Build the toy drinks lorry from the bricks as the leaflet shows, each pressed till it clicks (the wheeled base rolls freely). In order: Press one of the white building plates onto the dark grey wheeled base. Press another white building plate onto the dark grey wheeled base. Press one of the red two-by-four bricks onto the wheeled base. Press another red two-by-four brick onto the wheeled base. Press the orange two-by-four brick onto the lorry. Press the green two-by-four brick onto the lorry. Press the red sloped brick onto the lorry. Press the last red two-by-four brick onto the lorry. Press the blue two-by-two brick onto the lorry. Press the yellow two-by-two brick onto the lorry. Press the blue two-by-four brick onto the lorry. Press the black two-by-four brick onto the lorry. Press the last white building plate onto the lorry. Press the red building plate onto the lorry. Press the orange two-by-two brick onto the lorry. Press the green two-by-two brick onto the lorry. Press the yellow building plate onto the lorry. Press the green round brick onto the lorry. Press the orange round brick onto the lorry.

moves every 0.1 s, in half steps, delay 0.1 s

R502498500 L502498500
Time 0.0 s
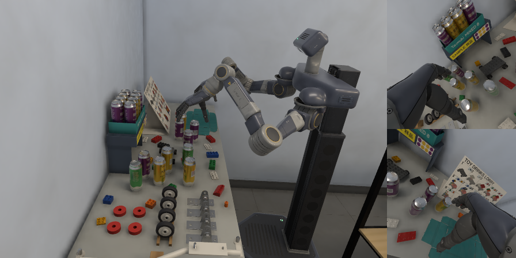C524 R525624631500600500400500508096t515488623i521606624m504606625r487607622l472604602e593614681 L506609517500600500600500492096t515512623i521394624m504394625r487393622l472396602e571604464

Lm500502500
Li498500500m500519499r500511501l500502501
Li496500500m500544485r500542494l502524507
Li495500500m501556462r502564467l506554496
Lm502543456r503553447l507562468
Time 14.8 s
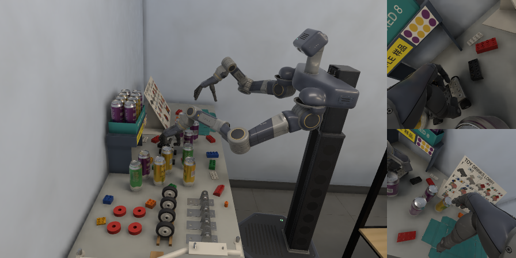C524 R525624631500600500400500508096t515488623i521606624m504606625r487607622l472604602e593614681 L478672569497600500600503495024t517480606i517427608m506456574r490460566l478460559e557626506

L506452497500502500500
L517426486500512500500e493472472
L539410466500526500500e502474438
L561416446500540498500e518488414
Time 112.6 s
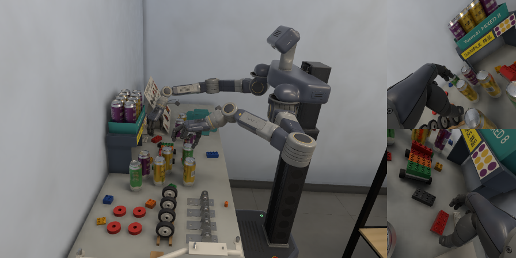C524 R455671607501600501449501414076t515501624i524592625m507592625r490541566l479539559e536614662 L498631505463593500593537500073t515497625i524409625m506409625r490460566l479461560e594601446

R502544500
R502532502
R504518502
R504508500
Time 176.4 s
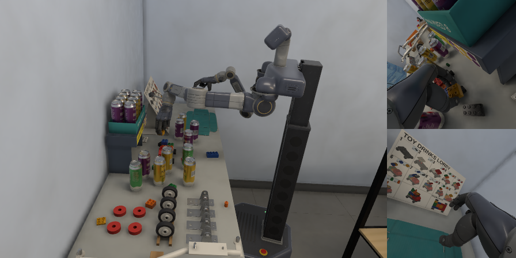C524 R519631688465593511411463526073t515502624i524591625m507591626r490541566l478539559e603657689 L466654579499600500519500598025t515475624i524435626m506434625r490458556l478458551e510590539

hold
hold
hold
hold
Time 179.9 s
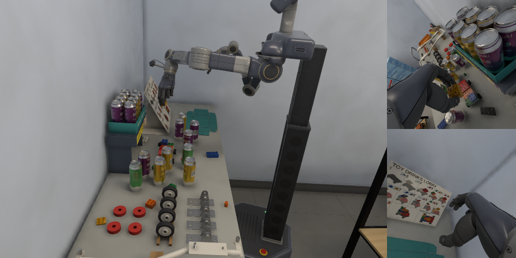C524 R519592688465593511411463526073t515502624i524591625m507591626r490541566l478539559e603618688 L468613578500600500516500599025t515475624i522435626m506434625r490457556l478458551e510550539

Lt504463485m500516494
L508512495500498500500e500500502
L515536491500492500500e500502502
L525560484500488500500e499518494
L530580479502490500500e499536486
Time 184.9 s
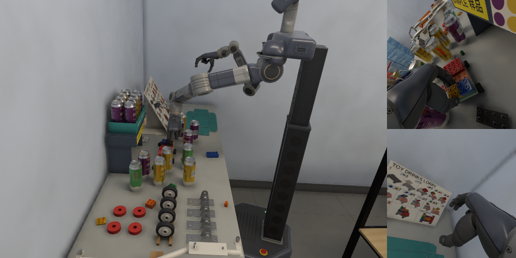C524 R519592689464593510411463526073t515502624i524591625m507591626r490541566l478539559e603618689 L479666571499600500499500600025t514476624i522436625m506435624r490457556l478458551e513578540

hold
hold
hold
hold
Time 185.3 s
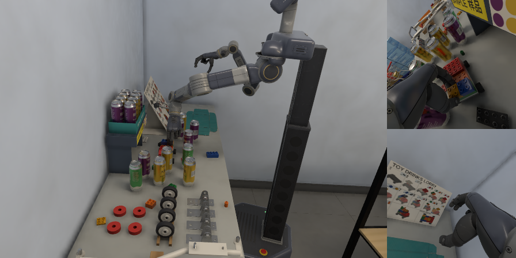C524 R519591688465593511411463526073t515502624i524591625m507591626r490541566l478539559e603618689 L479666571499600501498499600025t514476624i522436625m506435624r490457556l478458551e513578540

L504506500t502480495i499511497m500509497
Lt499500500i500501500m500501500
L504504500t500501500i500498500m500499500
L504500498t500502500i500497500m500497500
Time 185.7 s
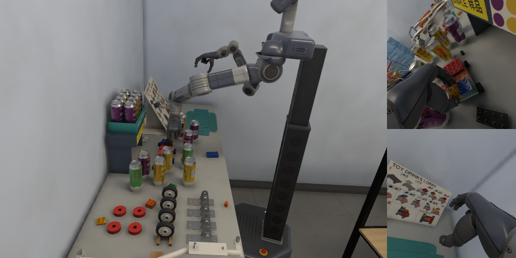C524 R519592688465593511411463526073t515502624i524591625m507591626r490541566l478539559e603618689 L479666571499600500498500600028t514478625i523436626m506435625r490457556l478458551e513578540

L504498498t500502500i500496500m500496500
L502492498t500506499i500491500m500491500r500501502l500501501
L502472500t500505500i500490500r500502504l501503503
L502454500t501502500i501494500m500495501r500501503l500501504
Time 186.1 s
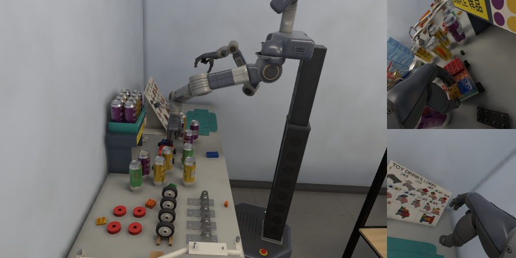C524 R519592688465593511411463526073t515502624i524591625m507591626r490541566l478539559e603618689 L479665571500600501499499600038t514482624i523429626m506428625r490458557l478459551e513576539

L502466498t501499500r500501506l500501503
L502488498r500501505l500500506
hold
Lt500499500r500501503l501501504
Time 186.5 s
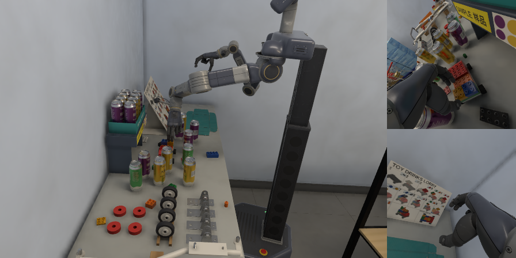C524 R519591688465593511411463526073t515502624i524591625m507591626r490541566l478539559e603618689 L479659571500600501498499600042t515482624i524425626m507425626r490460563l478461557e512574537

Lr500500502
Le504512498
Le508530495
Le513542491
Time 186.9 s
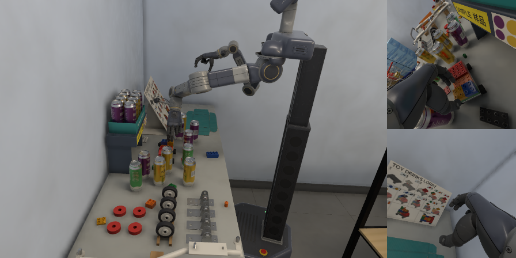C524 R519592688465593511411463526073t515502624i524591625m507591626r490541566l478539559e603618689 L479659571500600501499499600042t515482624i524425626m507425626r490460566l479461560e513577536

Rm500501500 Le514542495
R504508482500498498500t500499500i500501500m500502500 L502486498498504500500
R508522457500496496500 L502464498498508500500
R512536431499494494500 L502450498496522500500
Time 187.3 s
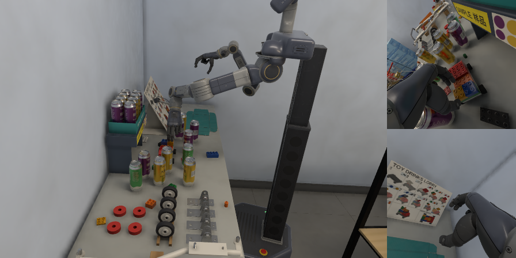C524 R519593686466593510410464525074t515502624i524591625m507592626r490541566l478539559e603619686 L479657571500600500501500600042t515481624i524425626m507425626r490460566l479461560e514581534

R516548410497490492500 L504448498492540501500
R517554400497488492500 L505444493490552503500
R517556398499488492500e515530444 L505436489488556503500
R517556398499490490500e517526446 L505426487488556505500
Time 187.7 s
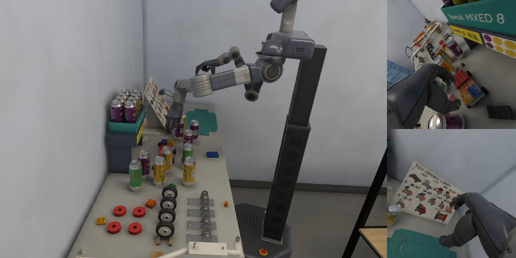C524 R522604666470595506407469519075t515502624i524592625m507592626r490541566l478539559e606626674 L480645570497600494532506595042t515481624i524425626m507425626r490460566l479461560e513572528

R517556398497490490500e518522440 L507420485488556505500
R517556400497490490500e524520435 L508416483490556505500
R517558400499488490500e528518437 L508412483493554507500
R517558400499488492500e530514439 L508410481493554509500
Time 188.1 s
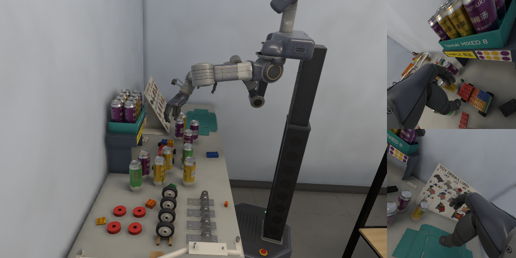C524 R525617644477597503403477512075t515502624i524592625m507592626r490541566l478539559e611631660 L480627566489599489568515572042t515481624i524425626m507425626r490460566l479461560e515556516

R517558400499490492500e531510443 L508412481493556509500
R517558402499490490500e524504456 L508416483493556509500
R517558402499488490500e510500479 L510420483495554511500e564472412
R517560402499488492500e483498516 L508428483497554510500e577520398
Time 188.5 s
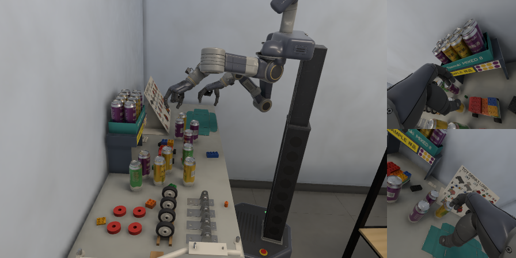C524 R529630622484599501401484503075t515502624i524592625m507592626r490541566l478539559e617632650 L481608562478597491590524537042t515481624i524425626m507425626r490460566l479461560e526543500

R515560402499490492500e452496541 L506434483499556512500e591522401
R515562404499490490500e431492541 L505444486499556512500
R515560404499490490500e422488525 L505458489499556512500
R515562406499490492500e420486507 L505472493501550510500
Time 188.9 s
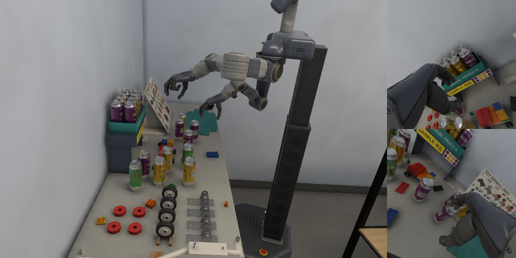C524 R532644600491600500401491495075t515502624i524592625m507592626r490541566l478539559e603630657 L482595559468595501595532497042t515481624i524425626m507425626r490460566l479461560e547544481

R517562406499490492500 L504484496503538508500
R515566406499490492500 L502494498503524506500
R516568408499490492500 L502498500
R514566430499492492500
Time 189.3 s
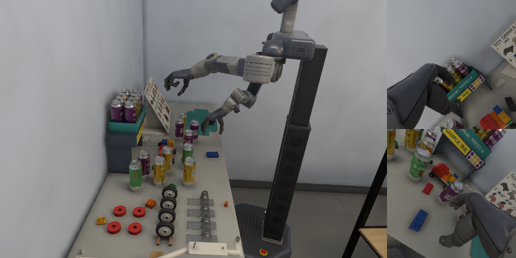C524 R535658579497600501401497488075t515502624i524592625m507592626r490541566l478539559e588627653 L482592558464593510589537474042t515481624i524425626m507425626r490460566l479461560e558544476

R510562459500494496500
R506542483
R506516495498498500500
hold
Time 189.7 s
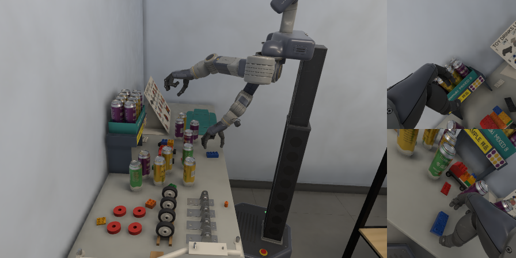C524 R536669570500600501401500485075t515502624i524592625m507592626r490541566l478539559e586627650 L482592558464593510589537474042t515481624i524425626m507425626r490460566l479461560e558544476

hold
hold
hold
hold
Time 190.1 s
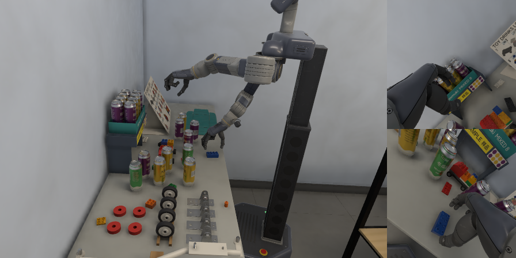C524 R536670570500600500401500485075t515502624i524592625m507592626r490541566l478539559e586627650 L482592558464593510589537474042t515481624i524425626m507425626r490460566l479461560e558544475

L504498504
hold
R502500502
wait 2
R502524504
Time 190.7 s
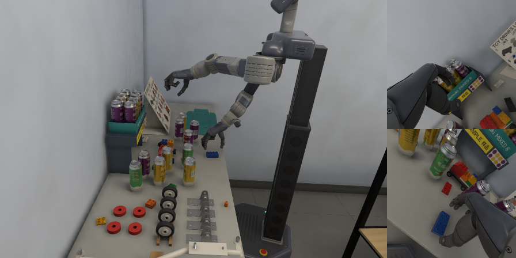C524 R536670570500600500401500485075t515502624i524592625m507592626r490541566l478539559e586627650 L482592559464593510589537474042t515481624i524425626m507425626r490460566l479461560e558544476

R500546504e504502504
R500546502
R500536502
R504524502
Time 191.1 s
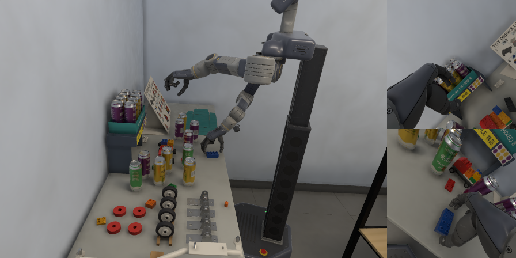C524 R536678571500600500401500485075t515502624i524592625m507592626r490541566l478539559e587627650 L482592559464593510589537474042t515481624i524425626m507425626r490460566l479461560e558544476

R504512502
R502504502
hold
hold
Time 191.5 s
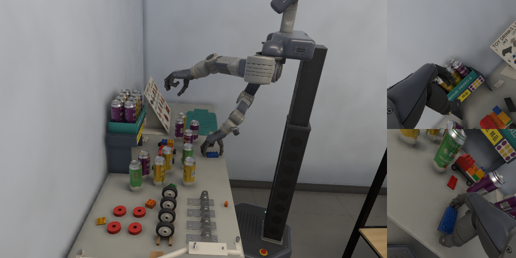C524 R536681571500600500401500484075t515502624i524592625m507592626r490541566l478539559e588627650 L482592559464593510589537474042t515481624i524425626m507425626r490460566l479461560e558544476

Rt500506500i500496500m500496500
Ri500495500m500495500
Rt500506500i500495500
Rt500506500i500495500m500495500
Rt500505500i500495500m500495500
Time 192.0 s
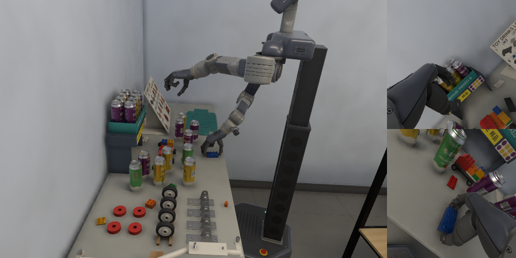C524 R536681571500600500401500485065t515507624i524587625m507588626r490541566l478539559e588627650 L482592559464593510589537474042t515481624i524425626m507425626r490460566l479461560e558544476

Rt500505500i500495500m500495500
Rt500502500i500499500m500499500
Rt501516499i499493500m500494499r500500498l501500499
Rt502531495i499486499m499487497r500500497l501500497
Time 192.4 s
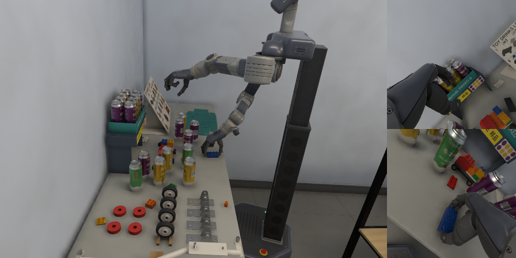C524 R536681571500600500401500485060t515510624i524585625m507585626r490541566l479539559e588627650 L482592559464593510589537474042t515481624i524425626m507425626r490460566l479461560e558544476

Rt503541490i498480497m499481495
Rr500500497
Rt503540490i498478497m500479495r500500497l500500498
Rm500480495l500500498
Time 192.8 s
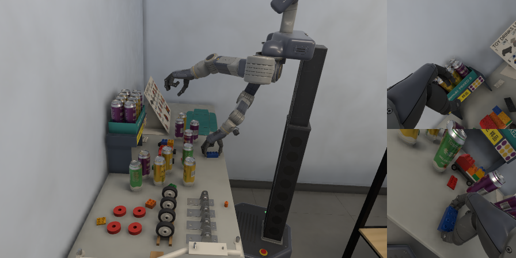C524 R536681571500600500401500485057t515512624i524584625m506584625r490541562l479540556e588627650 L482592559464593510589537474042t515481624i524425626m507425626r490460566l479461560e558544476

Rr500500497l500501498
hold
R502494502r500501497l500501498
R502468502
R502436502
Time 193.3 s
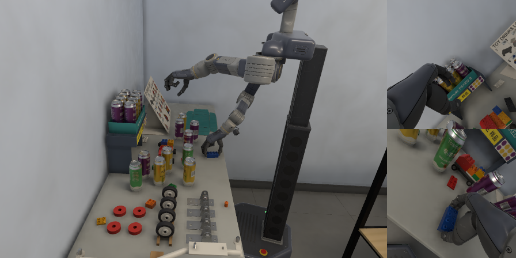C524 R536680571500600500401500485057t515512624i524584625m507584625r490541559l478541553e588627650 L482592559464593510589537474042t515481624i524425626m507425626r490460566l479461560e558544476

R497406508500502500500t504540489r500501498l500501498e478490502
R492388521500506500500e470486503
R478392544500512500500e477488510
R466408569500518500500r499501499e486492517
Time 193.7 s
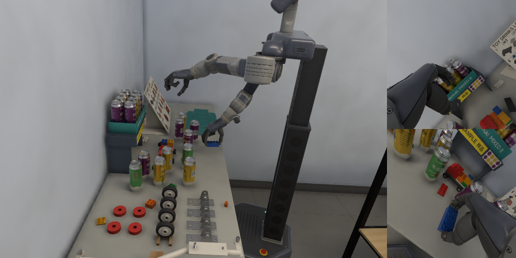C524 R535659574500600500401500488057t515512624i524584625m507584625r490542557l478542551e583625652 L482592558464593510589537474042t515481624i524425626m507425626r490460566l479461560e558544476

R458428588500522500500e494496525
R451442599500524500500
R449456603502524500500
R448466605502526500500
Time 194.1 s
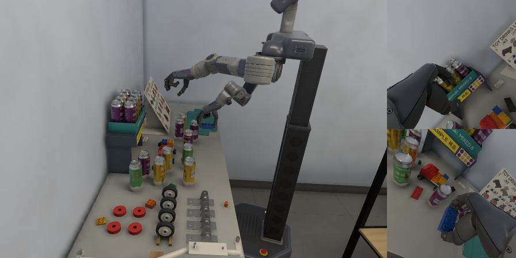C524 R524644594500600500400500505057t515512624i524584625m507584625r489543556l478542551e584625658 L482592559464593510589537474042t515481624i524425626m507425626r490460566l479461560e558544476

R446474608500528500500
R446478610500528500500
R446482612500528500500e493488531
R446486608502526500500
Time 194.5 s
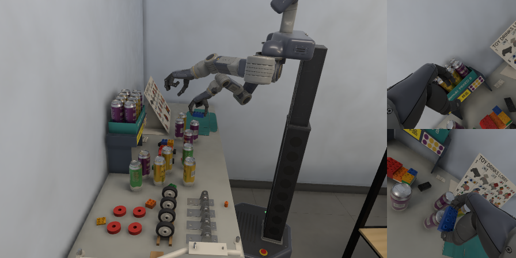C524 R512638617500600500403500525057t515512624i524584625m507584625r489543556l478542551e584624664 L482592559464593510589537474042t515481624i524425626m507425626r490460566l479461560e558544476

R456492588502522502500
R470496565500516502500
R485498536500510500500
R497498512
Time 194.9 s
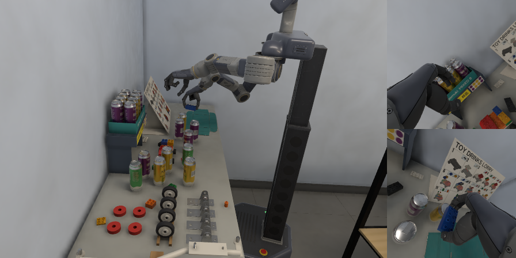C524 R503637635500600500408500539057t515512624i524584625m507584625r489543556l478542551e583622667 L482592559464593510589537474042t515481624i524425626m507425626r490460566l479461560e558544475

hold
hold
B500500501
B500502507
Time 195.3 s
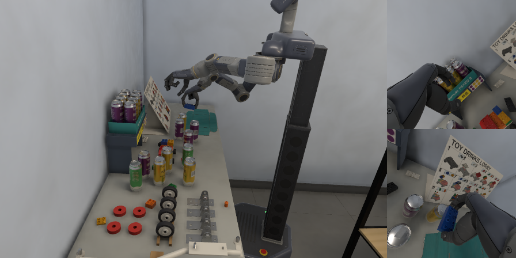C524 R503637635501600500408500540057t515512624i524584625m507584625r489543556l478542551e583622667 L482592558464593510589537474042t515481624i524425626m507425626r490460566l479461560e558544475

B500504520
B500507534
B500510547
B499512557
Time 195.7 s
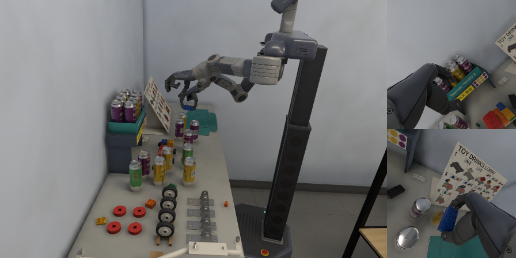C524 R499637625500600500406500533057t515512624i524584625m507584625r489543556l478542551e575622660 L484592547464593507591537481042t515481624i524425626m507425626r490460566l479461560e568544467

B499513565
B499514569
B499515572
B499515572
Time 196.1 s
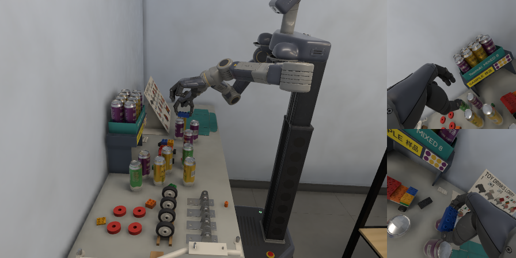C524 R494637593501600500401500513057t515512624i524584625m507584625r489543556l478542551e560622644 L495592514463593500593537500042t515481624i524425626m507425626r490460566l479461560e594544454

B499514568
B499513561
B499511552
B500508541
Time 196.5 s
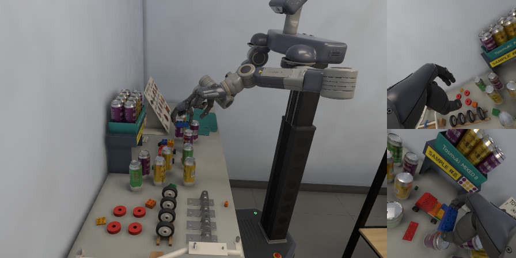C524 R495637562500600501400500493057t515512624i524584625m507584625r489543556l478542551e550622626 L511592485464593493591537518042t515481624i524425626m507425626r490460566l479461560e619544446

B500505529
B500503515
hold
hold
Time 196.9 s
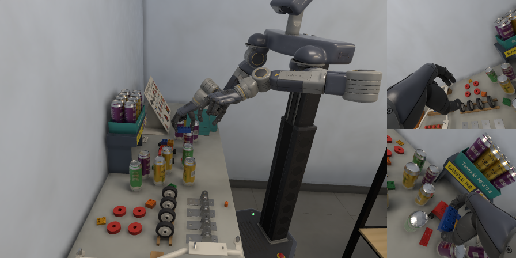C524 R496637551500600500401500486057t515512624i524584625m507584625r489543556l478542551e547622620 L519592475464593490589537525042t515481624i524425626m507425626r490460566l479461560e627544444

hold
hold
R500500502
R483508514500506500500 L502498502
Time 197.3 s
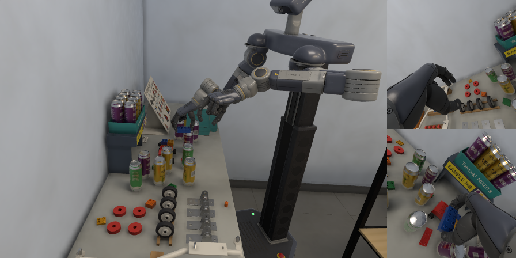C524 R496637552500600500401500486057t515512624i524584625m507584625r489543556l478542551e547622621 L518592476464593490589537525042t515481624i524425626m507425626r490460566l479461560e627544444

R460518526500512500500
R441530538500514500500
R430540545500514502500
R430552543498514502500
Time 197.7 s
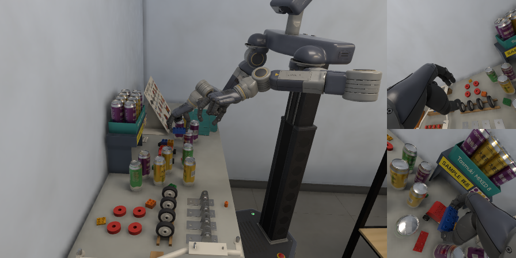C524 R486642557501600501400501495057t515512624i524584625m507584625r489543556l478542551e548622623 L518592475464593490589537525042t515481624i524425626m507425626r490460566l479461560e626544444

R441562538498514502500
R464562523500512500500
R487552511
R498528504500502502500
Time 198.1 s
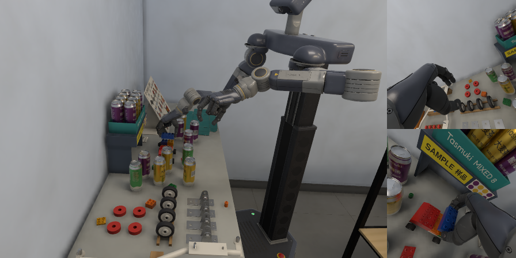C524 R475655564501600500400501504057t515512624i524584625m507584625r489543556l478542551e549623623 L518592476464593490589537525042t515481624i524425626m507425626r490460566l479461560e627544444

R502508502
hold
hold
R500510502498500500500
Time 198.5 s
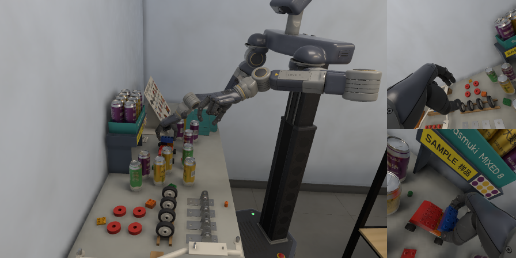C524 R475658564500600500400500504057t515512624i524584625m507584625r489543556l478542551e550623623 L518592475464593490589537525042t515481624i524425626m507425626r490460566l479461560e627544444

R500522502496500500500
R500522504e503500506
R502516504
hold
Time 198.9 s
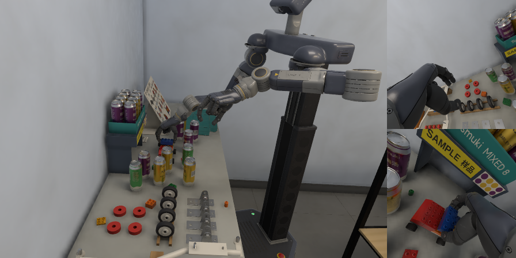C524 R475662564500600499400500504057t515512624i524584625m507584625r489543556l478542551e551624624 L518592475464593490589537525042t515481624i524425626m507425626r490460566l479461560e626544444

R502502502i499479497m499480496
hold
hold
R500498504
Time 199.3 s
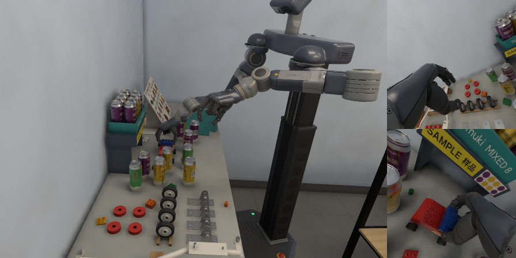C524 R475663564500600499400500504057t515512624i524584625m506584625r489543556l478542551e551624624 L518592475464593490589537525042t515481624i524425626m507425626r490460566l479461560e626544444

R501500506
hold
hold
R502502504
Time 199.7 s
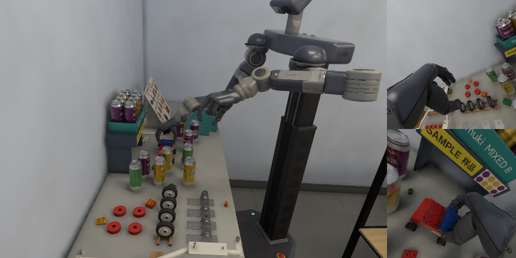C524 R475663564500600499400500504057t515512624i524584625m506584625r489543556l478542551e552624624 L518592476464593490589537525042t515481624i524425626m507425626r490460566l479461560e626544444

R502504504
R500506502
R500508500
R502506500
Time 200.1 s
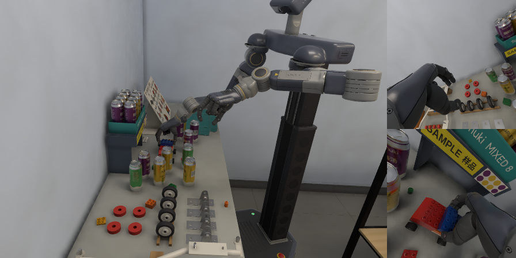C524 R475664564500600499400500504057t515512624i524584625m506584625r489543556l478542551e552624624 L518592475464593490589537525042t515481624i524425626m507425626r490460566l479461560e626544444

R502502502
hold
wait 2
R502500502
R502502502500502500500
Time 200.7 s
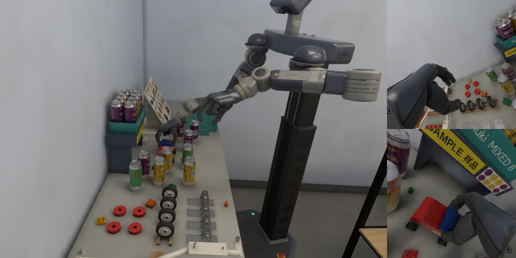C524 R475665564500600499400500504057t515512624i524584625m506584625r489543556l478542551e552624624 L518592475464593490589537525042t515481624i524425626m507425626r490460566l479461560e626544444

R502506502
R502506502
R502504502
R502506504
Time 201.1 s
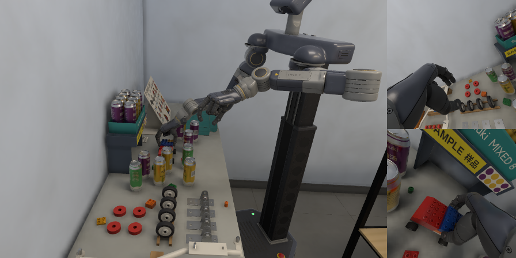C524 R475666564500600499400500505057t515512624i524584625m506584625r489543556l478542551e552624624 L518592475464593490589537525042t515481624i524425626m507425626r490460566l479461560e626544444

R504510504500500498500
R504514504
R506518503
R509522505502500498500
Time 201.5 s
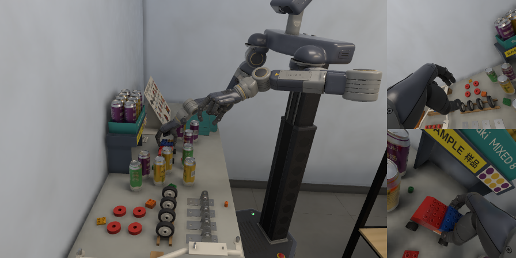C524 R475666564500600499400500505057t515512624i524584625m506584625r489543556l478542551e552624624 L519592475464593490589537525042t515481624i524425626m507425626r490460566l479461560e626544444

R509528505502500496500
R509532505
R511532505
R513534507503502494500
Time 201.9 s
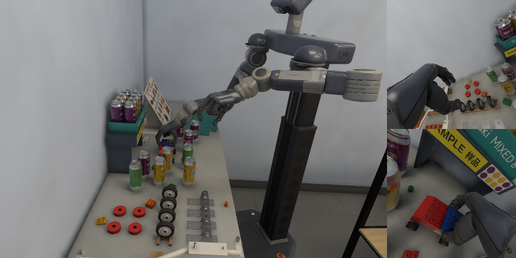C524 R475667565499600499400499504057t515512624i524584625m506584625r489543556l478542551e553624624 L519592475464593490589537525042t515481624i524425626m507425626r490460566l479461560e626544444

R513536505
R513536505501500494500
R500500502500500500500
R500500502500500498500
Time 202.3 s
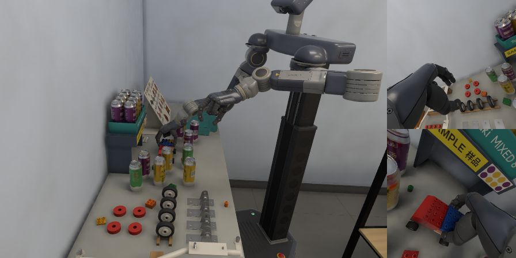C524 R475667565500600500400500505057t514512624i524584625m506584625r489543556l478542551e552624624 L519592475464593490589537525042t515481624i524425626m507425626r490460566l479461560e626544444

hold
hold
hold
hold
